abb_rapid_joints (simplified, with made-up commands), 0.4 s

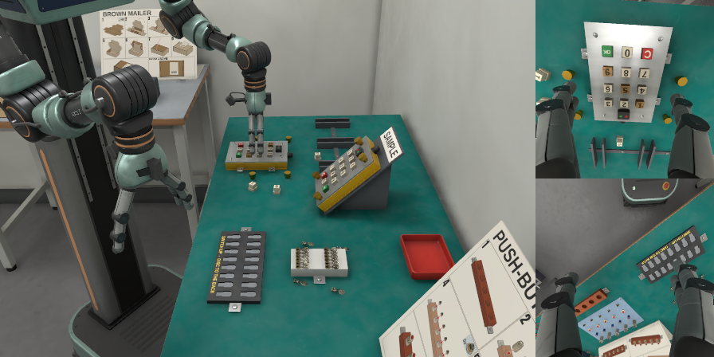R joints 14 -7 100 -7 -114 -91, 475 -204 202, 0 0 -100, 0 100 0, 126, tips 0 -75 146, 12 74 147, -12 74 147. L joints -27 26 114 23 -84 -46, 275 334 75, 0 0 -100, -57 82 0, 126, tips 0 74 146, 12 -74 147, -12 -74 147. Torso joints 889. Base. Camera 1030 -571 679, -53 66 -54, 80 61 -4
T_ROB_R: MoveAbsJ [13.5,-6.5,100.4,-7.0,-113.9,-91.3], v10, fine, tool0;
T_ROB_R: g_MoveTo 126.1;
T_ROB_R: Set_thumb [0.0,-74.9,145.6];
T_ROB_R: Set_index [11.5,73.6,146.7];
T_ROB_R: Set_middle [-11.5,73.6,146.7];
T_ROB_L: MoveAbsJ [-27.1,25.6,113.6,22.9,-84.3,-45.5], v10, fine, tool0;
T_ROB_L: g_MoveTo 126.1;
T_ROB_L: Set_thumb [0.0,74.2,145.9];
T_ROB_L: Set_index [11.5,-73.8,147.0];
T_ROB_L: Set_middle [-11.5,-74.4,146.8];
Set_torso [889.4];
Set_base [0.0,0.0,0.0];

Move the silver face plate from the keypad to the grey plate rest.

T_ROB_L: MoveAbsJ [-26.2,23.2,108.9,21.1,-81.2,-48.1], v60, fine, tool0;
T_ROB_L: Set_thumb [0.0,75.3,145.9];
T_ROB_L: Set_index [11.5,-73.5,147.2];
T_ROB_L: Set_middle [-11.5,-74.3,146.9];
Set_base [-0.2,0.1,0.0];
